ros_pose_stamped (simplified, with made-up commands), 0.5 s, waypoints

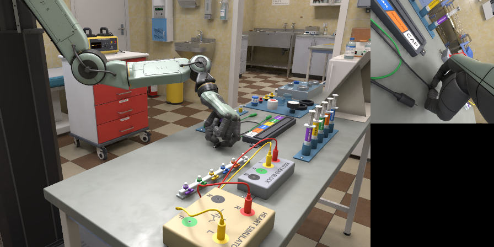R 537 362 5, 7 -37 -93, 100 5 5, 0, tips 23 42 128, 25 69 131, 8 54 76, -13 52 67. Base. Camera 1053 -318 375, -66 68 -33, 72 70 1
pose: {position: {x: 0.5372, y: 0.3624, z: 0.0046}, orientation: {x: 0.680, y: 0.708, z: -0.110, w: 0.154}}
gripper: {position: 0.0003}
thumb: {thumb_x: 0.0226, thumb_y: 0.0419, thumb_z: 0.1281}
index: {index_x: 0.0247, index_y: 0.0686, index_z: 0.1306}
middle: {middle_x: 0.0082, middle_y: 0.0540, middle_z: 0.0757}
ring: {ring_x: -0.0134, ring_y: 0.0519, ring_z: 0.0672}
base: {forward: 0.0000, left: 0.0000, turn_left: 0.000}

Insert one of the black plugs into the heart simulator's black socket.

pose: {position: {x: 0.5083, y: 0.3204, z: 0.0046}, orientation: {x: 0.783, y: 0.591, z: -0.135, w: 0.136}}
gripper: {position: 0.0000}
thumb: {thumb_x: 0.0237, thumb_y: 0.0499, thumb_z: 0.1252}
index: {index_x: 0.0258, index_y: 0.0610, index_z: 0.1262}
middle: {middle_x: 0.0082, middle_y: 0.0538, middle_z: 0.0757}
ring: {ring_x: -0.0134, ring_y: 0.0511, ring_z: 0.0676}
base: {forward: -0.0001, left: 0.0000, turn_left: 0.000}
